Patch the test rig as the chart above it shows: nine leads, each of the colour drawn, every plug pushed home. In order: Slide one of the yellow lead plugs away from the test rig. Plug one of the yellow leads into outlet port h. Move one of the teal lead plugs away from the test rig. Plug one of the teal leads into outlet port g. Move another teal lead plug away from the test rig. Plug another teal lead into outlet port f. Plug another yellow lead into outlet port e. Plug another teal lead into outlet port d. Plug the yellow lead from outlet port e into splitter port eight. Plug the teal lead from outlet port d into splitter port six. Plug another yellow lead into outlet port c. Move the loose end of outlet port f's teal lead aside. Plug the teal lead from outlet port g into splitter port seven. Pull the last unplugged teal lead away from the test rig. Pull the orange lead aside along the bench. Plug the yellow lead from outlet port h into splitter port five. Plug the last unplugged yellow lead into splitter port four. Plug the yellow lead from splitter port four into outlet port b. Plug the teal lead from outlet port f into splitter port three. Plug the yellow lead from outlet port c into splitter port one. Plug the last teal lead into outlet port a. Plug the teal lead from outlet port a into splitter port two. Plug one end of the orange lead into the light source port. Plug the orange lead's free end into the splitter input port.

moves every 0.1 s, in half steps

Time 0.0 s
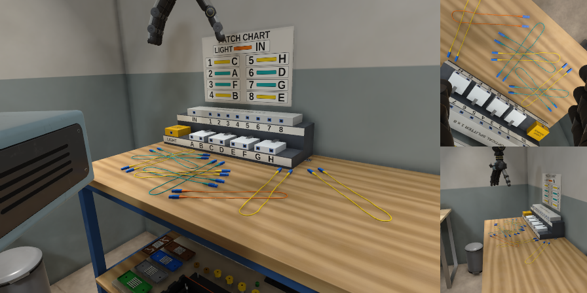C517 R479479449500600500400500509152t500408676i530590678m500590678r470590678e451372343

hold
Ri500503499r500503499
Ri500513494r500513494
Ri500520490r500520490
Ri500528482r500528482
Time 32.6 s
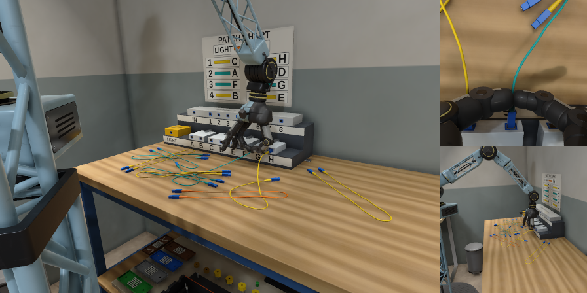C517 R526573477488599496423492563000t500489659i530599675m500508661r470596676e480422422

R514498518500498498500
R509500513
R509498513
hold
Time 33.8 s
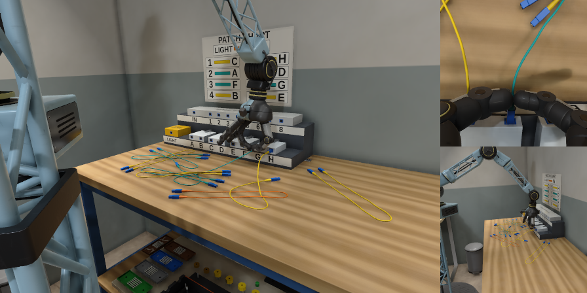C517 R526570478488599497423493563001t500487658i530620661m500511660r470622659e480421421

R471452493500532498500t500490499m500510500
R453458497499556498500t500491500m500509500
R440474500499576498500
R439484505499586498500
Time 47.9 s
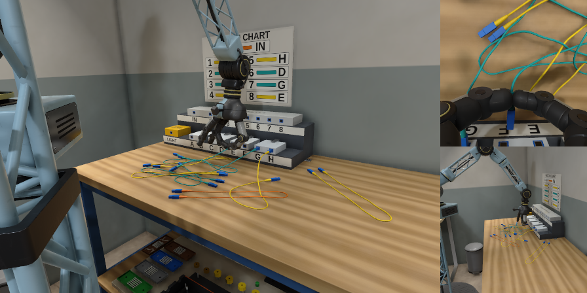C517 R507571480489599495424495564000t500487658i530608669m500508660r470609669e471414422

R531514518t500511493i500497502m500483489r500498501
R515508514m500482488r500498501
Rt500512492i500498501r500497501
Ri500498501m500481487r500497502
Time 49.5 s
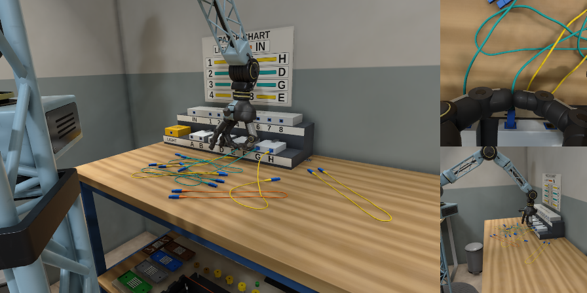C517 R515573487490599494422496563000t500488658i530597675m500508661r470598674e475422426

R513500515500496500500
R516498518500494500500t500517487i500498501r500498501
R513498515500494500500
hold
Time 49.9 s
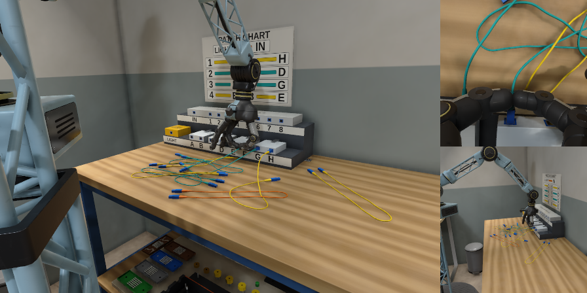C517 R516573488490599493420496560000t500488658i530596676m500508661r470596676e475424427

hold
R504498507t500513491m500478485r500499500
R501498504t500505497m500492495r500499500
R500500502t500499500m500500501r500501500
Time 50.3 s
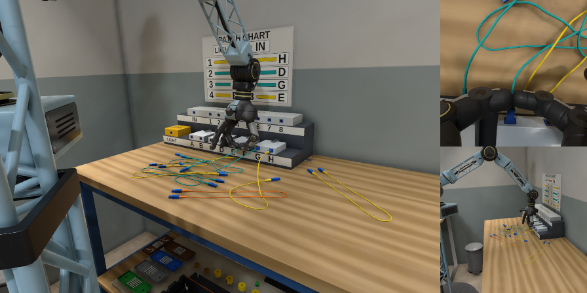C517 R516573488490599493420496560000t500488658i530595676m500508661r470594676e475423426

R498496500m500500501r500501500
R495482495500502500500m500501500
R491466487500504500500t500499500
R483462475500516498500t500498499i500502499m500503499r500502499
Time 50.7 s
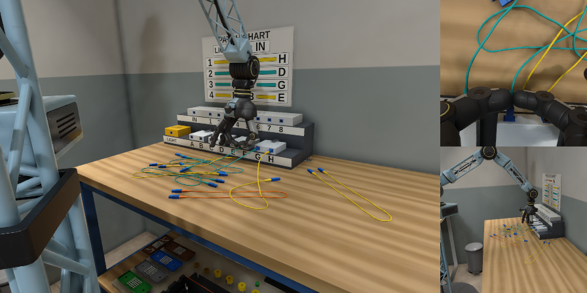C517 R515570487490599494421496561000t500486659i530595676m500508661r470596676e474420425

R476474463501532496500t500494499i500515492m500507499r500515492
R466496446501554494500t500492499i500517491m500510499r500517490
R459510434502570492500t500494500i500516490r500516490e452454492
R453520424502576492500t500497500i500515489r500515489e447458499
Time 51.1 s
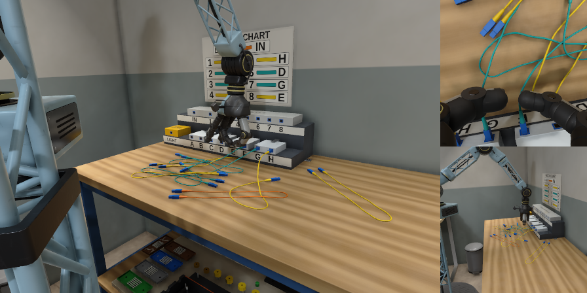C517 R510567479492600498440497580012t500481658i530609669m500516660r470609669e467410422

R454520427500576490500i500513490r500513490e446466503
R459520432498572491500e449474508
R463516441498562493500i500505496
R472512456497544495500r500502498
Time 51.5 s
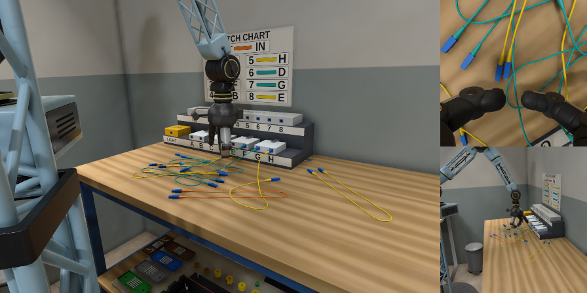C517 R500572464498600501494499600017t500479658i530623658m500519660r470623658e457404423

R482508471497528495500
R491504485499514498500i500501499
hold
hold
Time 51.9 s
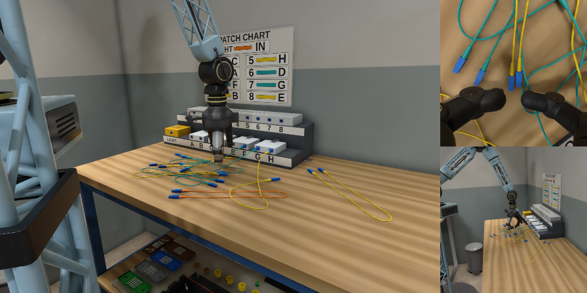C517 R498573460500600501508499600017t500479658i530624657m500519660r470624657e454403424

hold
R486516499502500500500
R474534498506502500500
R468550496506502500500
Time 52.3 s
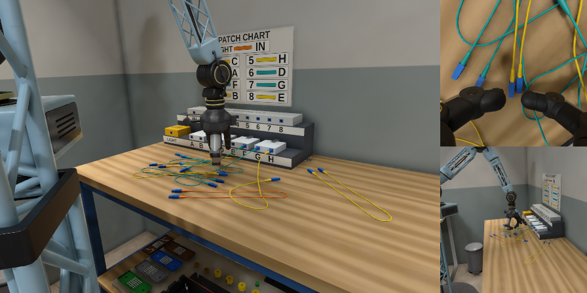C517 R495576460500600502509498600017t500479658i530625657m500519660r470624657e455404424

R474552498506502500500t500502500m500498500
R483546496t500505500m500495500
R492532498
R498516500502500500500t500504500m500495500
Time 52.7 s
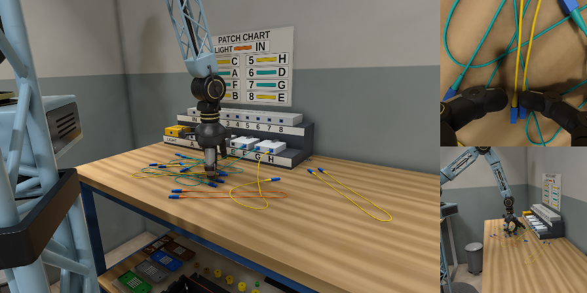C517 R492585459501600505510495599010t500482658i530625657m500515660r470624657e460410426

Rt500504500m500495500
hold
Rt500504500m500497501
Rt500504500m500497501
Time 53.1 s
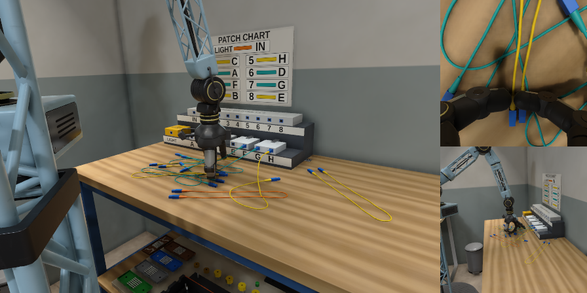C517 R491586459501600506510494599001t500486658i530625657m500510659r470624657e461410426

Rt500504500m500497501
Rt500501500m500500502
Rt500506496i500497503m500491496r500497503
Rt500513491i500493506m500481488r500494505
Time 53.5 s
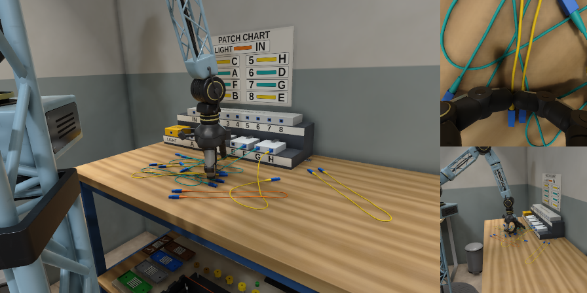C517 R491586459501600506510494599000t500487659i530624657m500509659r470624657e461410426

Rt500518487i500493506m500474481r500493506
Ri500492506r500492506
Ri500492506m500478486r500492506
Rt500515490i500492506m500481489r500492506
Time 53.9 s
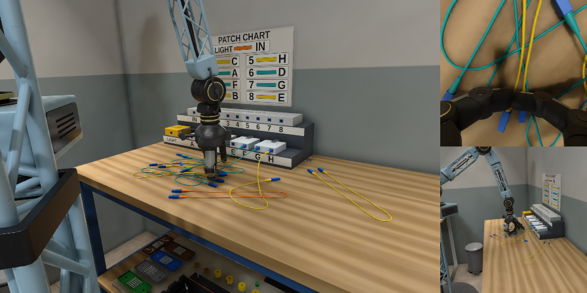C517 R492586459501600505510495599000t500488659i530617663m500505657r470617663e461410426

Rt500513491i500492505m500485491r500492505
Rt500511493i500492505m500488494r500492505
Rt500509494m500491496r500493504
Rt500507495i500497502m500494498r500498501
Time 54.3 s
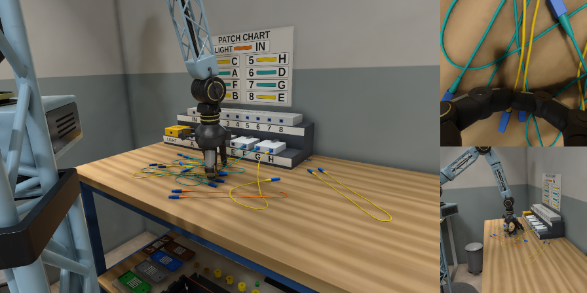C517 R492586459500600506510494599000t500487659i530609669m500505657r470607670e461410425

Ri500499500r500502499
Ri500501499r500504498
Rt500508495i500502499m500492496r500504498
hold
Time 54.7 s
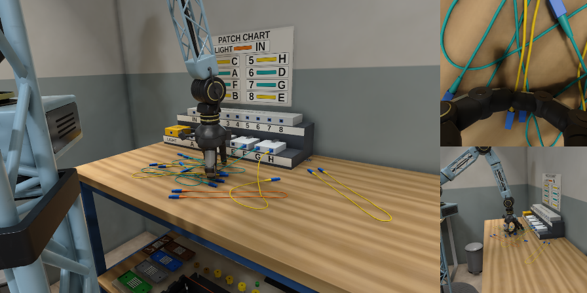C517 R492586459500600506510494599000t500488659i530610668m500506658r470610668e461410425

hold
Rt500504496i500503498m500496498r500503497
Rt500497499i500509493m500506501r500509493
Rt500492500i500513490m500512502r500513490
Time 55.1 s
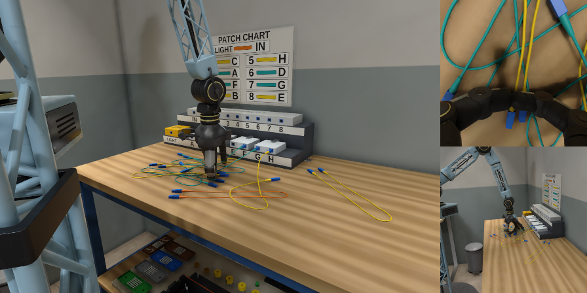C517 R492586459500600506510494599000t500487658i530614665m500507658r470613666e461410426

Rt500492500i500511491m500512502r500510492
Rt500494500i500506495m500510502r500506495
Rm500507502
Ri500502498
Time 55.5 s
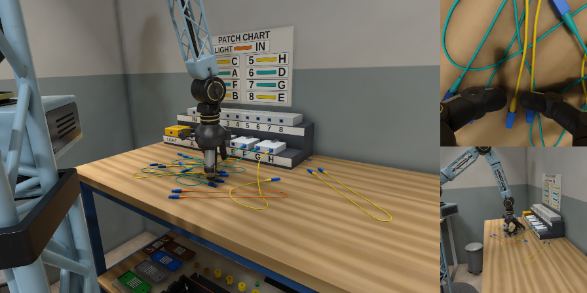C517 R492586459501600505510495599015t500480658i530623659m500518659r470624657e461410426

Rm500504502
hold
hold
Ri500503497
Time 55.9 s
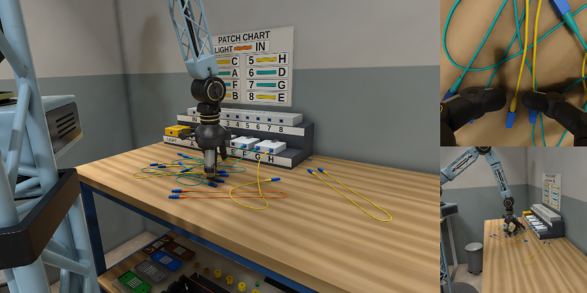C517 R492586459501600505510494599017t500479658i530623659m500520660r470624657e461410426

hold
Rt500502500i500502498m500500501
R506502500t500505500m500495500
R512502501
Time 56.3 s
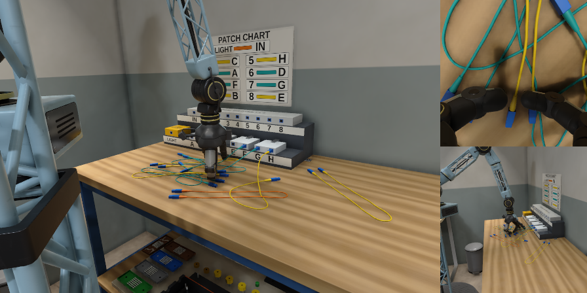C517 R492586459501600505510494599012t500482658i530622660m500517660r470624657e461410425

R510502500t500504500m500495500
Rt500503500m500495500
Rt500503500m500496500
Rt500504500m500495500
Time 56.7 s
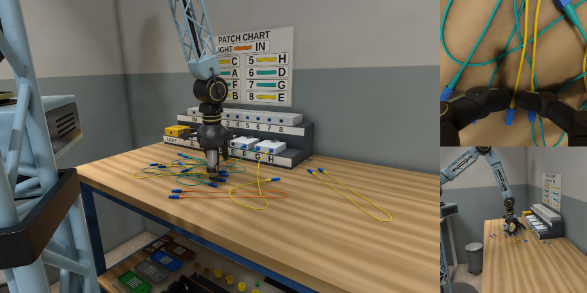C517 R493586459500600505510495599003t500485658i530622660m500511660r470624657e462410425

Rt500504500m500496501
Rt500504500m500496501
Rt500502500m500499500
Rt500506495i500501499m500490493r500497503
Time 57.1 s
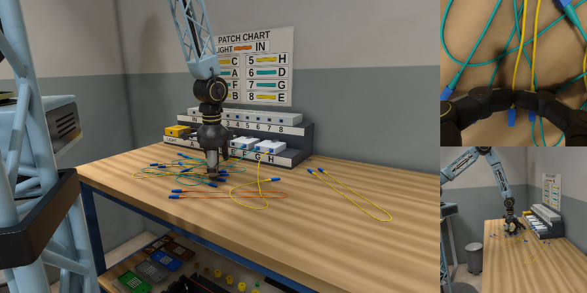C517 R493586459501600505510495599000t500488659i530622660m500509661r470624657e462410425

Rt500512491i500498502m500481486r500493506
Rt500516488i500494505m500474480
Ri500492506r500492506
Rt500517488i500491506m500473480r500492506
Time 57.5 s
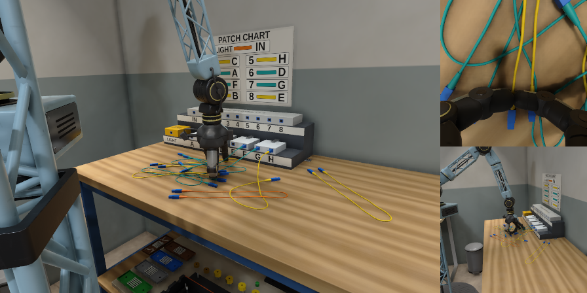C517 R493586459501600505510495599000t500488658i530615665m500509660r470616664e462410426

Ri500493505r500492506
Ri500492505r500492505
Ri500492505r500492505
Ri500492505m500472480r500492505
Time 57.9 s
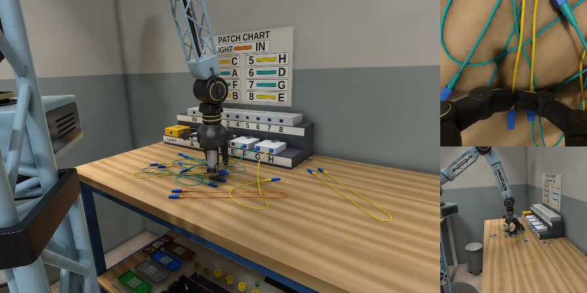C517 R493586459501600506510494599000t500488658i530610669m500509660r470607670e462410425

Ri500492505r500492505
Rt500518488i500492505r500492505
hold
hold
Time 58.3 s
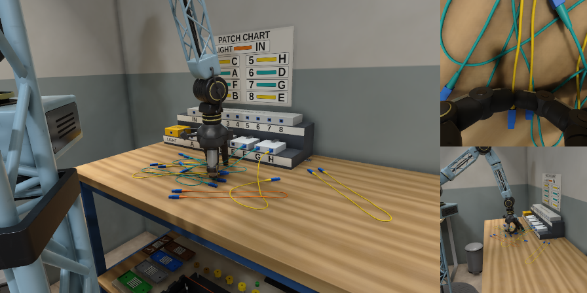C517 R493586460501600507510493599000t500489658i530607671m500508661r470603673e462410425

Rm500472478r500497501
hold
hold
R499500498i500494503r500494503
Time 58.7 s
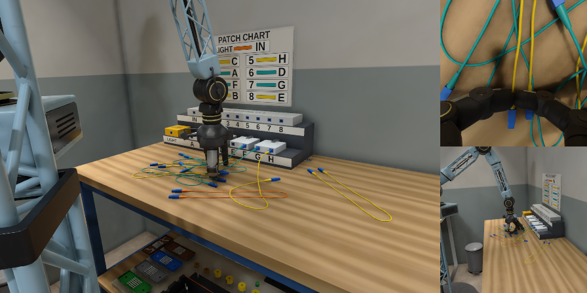C517 R493586459501600507510493599000t500489658i530607671m500508661r470602673e463410424

R499480498
R500456498
R501422502498498500500i500494503r500496502
R500404506498494500500
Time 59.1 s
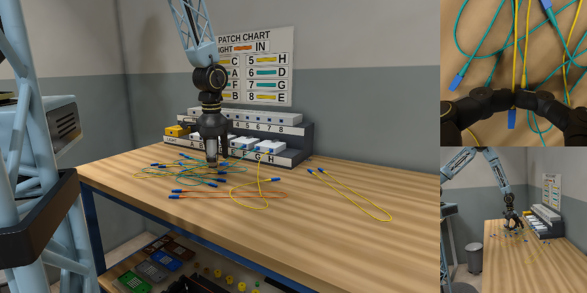C517 R493575460501600506509494599000t500489658i530599674m500508661r470596676e458404422

R501420519500480502500i500495502r500498501
R504454534501464504500
R509488556500442508500e532514496
R511506573501424511500e551538509
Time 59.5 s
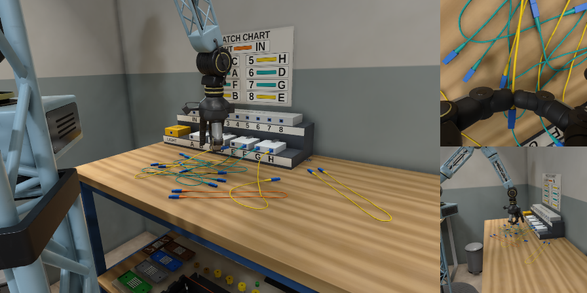C517 R494566468495600506478494597000t500489658i530595676m500508661r470595676e457398417

R510514583501414513500
R512516585499414512500
R519518581500426510500
R522522576500444508500
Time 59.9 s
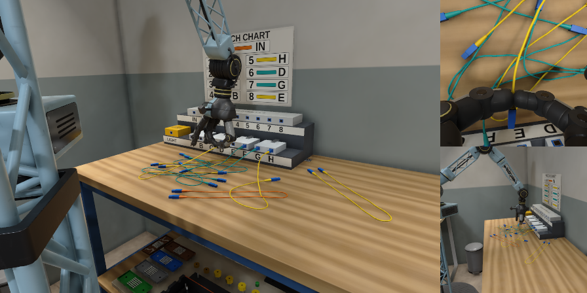C517 R497570484486599499429491570000t500489658i530595676m500508661r470595677e468410422

R525520556501468504500
R523516539
R514508520
hold
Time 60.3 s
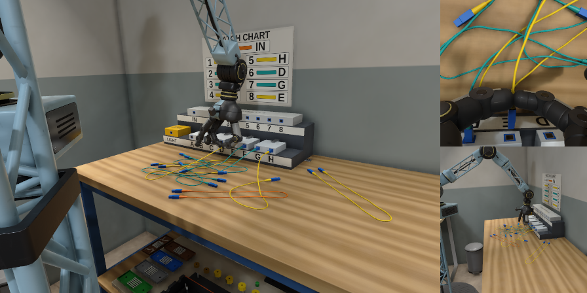C517 R501572491485599497423490563000t500489658i530595676m500508661r470595677e472419426

hold
hold
R503502505502500499500
R508502508503498497500
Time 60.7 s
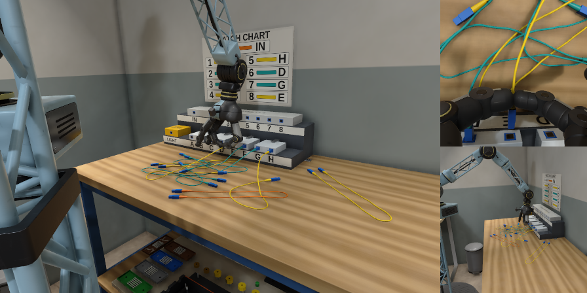C517 R501573492485599499423489563000t500489658i530595676m500508661r470595677e472419426

R512502511
R510500511
R509500513
R509500513
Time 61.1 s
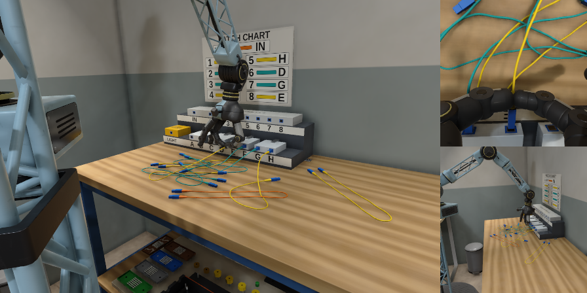C517 R504573494486599499423490562000t500489658i530595676m500508661r470595677e473421426

R508500510
R508500510
R509498513
R511500515500498500500
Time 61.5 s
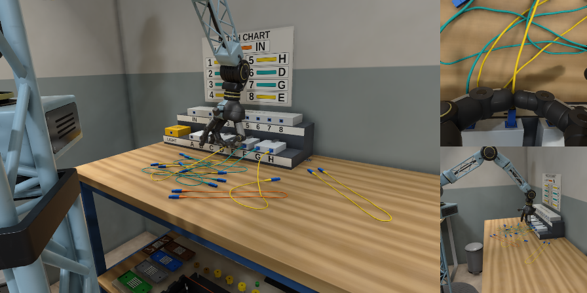C517 R505573496486599499423490562000t500489658i530595676m500508661r470595677e473422427

R514500518500494500500
R516498518502492500500
R511498515
R509498513
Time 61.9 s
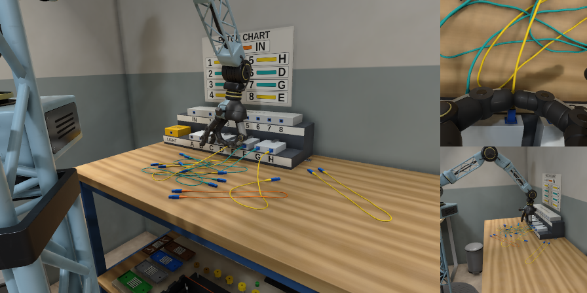C517 R506573497485599498420489559000t500489658i530595676m500508661r470595677e474424427

R509498513500500498500
R509498513
Rt500514491i500499500m500478485
R506498508t500505497i500499500m500492495
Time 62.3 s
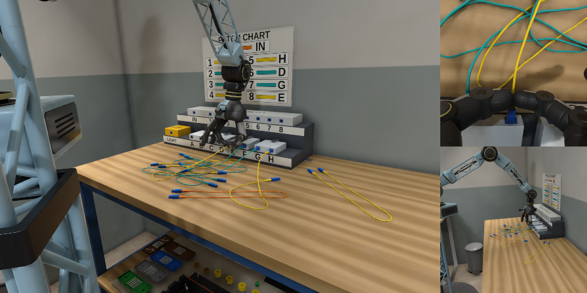C517 R506573497486599498420490559000t500488658i530595676m500508661r470595677e474424428

R501498504t500499500i500501500m500500501
R500500502i500501500m500501500
R498496500m500501500
R495482497500498500500
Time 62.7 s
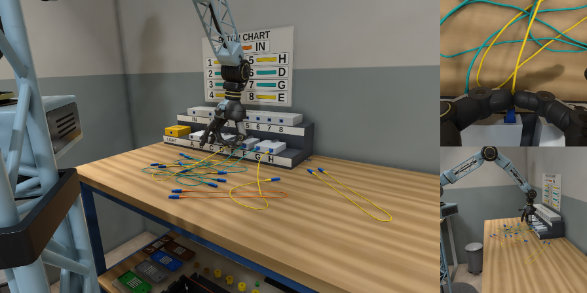C517 R505572497486599499420490559000t500487659i530596676m500509661r470595677e474423427

R487466495500496500500t500498500m500502500
R470464505500484498500t500494499i500505497m500506499r500506497
R450474519501470496500t500492499i500516491m500509499r500517491
R425494535501452494500t500491499i500520488m500510499r500523486
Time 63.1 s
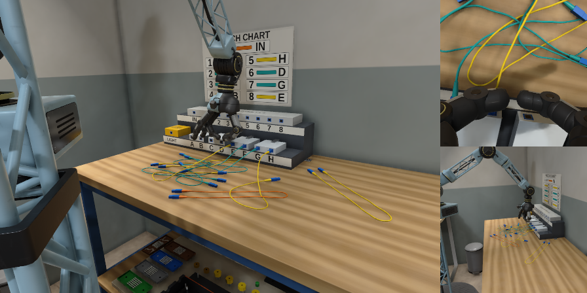C517 R498566499488599498412491546011t500482658i530605671m500516660r470605672e470418426

R408508545502440492500t500495500i500519488r500520486
R403516550502434492500t500497500i500513491m500503500r500511491
R403518552504434493500i500509493m500501500r500508493
R403518552506434493500i500506495r500506495
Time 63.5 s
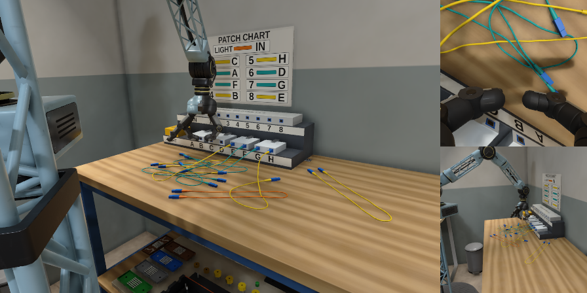C517 R479570509495600496400495501019t500478658i530622660m500520660r470621660e461419433

R403516550508436494500
R410514548507442496500e456510526
R424512541507450498500
R445510530505462497500
